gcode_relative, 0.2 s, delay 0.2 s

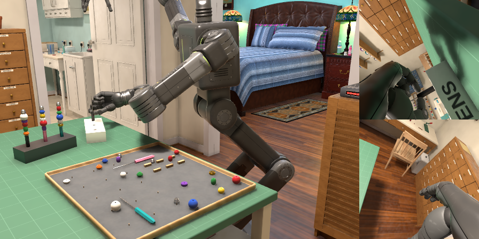R 417 -371 478, 0 0 -100, 100 0 0, 96, tips 15 -12 123, 21 106 124, 4 106 125, -13 107 122, -28 104 102. L 486 -13 74, 82 52 -22, -53 85 2, 5, tips 17 -32 107, 18 -58 109, 7 -45 64, -10 -42 57, -22 -42 52. Base. Camera 479 1350 423, -24 -93 -28, -97 26 -1

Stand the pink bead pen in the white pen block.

T2 G91 G1 X0.0 Y0.0 Z0.0 A0.0 B0.0 C0.0 S14.2
T2 M100 (thumb) 0.0 -1.6 0.0
T2 M100 (middle) 0.0 0.4 1.7
T2 M100 (ring) 0.1 0.9 4.4
T2 M100 (little) 0.0 -0.6 4.3
